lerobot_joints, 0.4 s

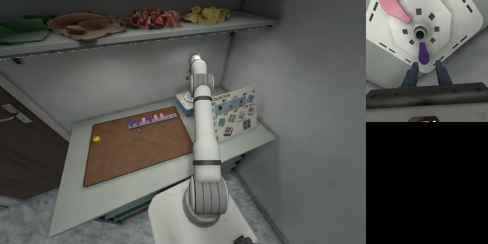R joints 24 60 42 -3 69 18, 761 -322 161, 13 -11 -99, 66 75 0, 35. Torso joints 516. Base. Camera -4 117 707, 61 -28 -74, -41 -91 0
{"j1.pos": 23.8, "j2.pos": 59.7, "j3.pos": 41.5, "j4.pos": -3.1, "j5.pos": 69.3, "j6.pos": 18.4, "grip.pos": 32, "t1.pos": 516.4, "forward.pos": 0.0, "left.pos": 0.0, "turn_left.pos": 0.0}

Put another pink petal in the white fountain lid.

{"j1.pos": 17.3, "j2.pos": 47.7, "j3.pos": 65.5, "j4.pos": -2.3, "j5.pos": 57.1, "j6.pos": 12.6, "grip.pos": 32, "t1.pos": 516.3, "forward.pos": -0.1, "left.pos": 0.0, "turn_left.pos": 0.0}
